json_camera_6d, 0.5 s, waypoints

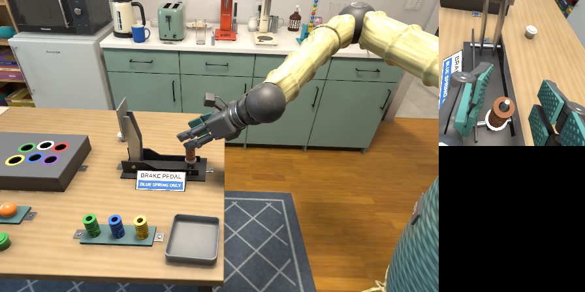R -72 -32 736, -75 27 60, 38 -58 72, 52. Camera 1402, 3 -80 -60
{"arm": {"position": [-0.072, -0.032, 0.736], "rotation": [-0.540, -0.773, -0.333, 0.377, -0.577, 0.725], "gripper": 0.052}}

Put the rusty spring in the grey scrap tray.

{"arm": {"position": [-0.088, -0.003, 0.764], "rotation": [-0.500, -0.807, -0.314, 0.407, -0.539, 0.737], "gripper": 0.052}}
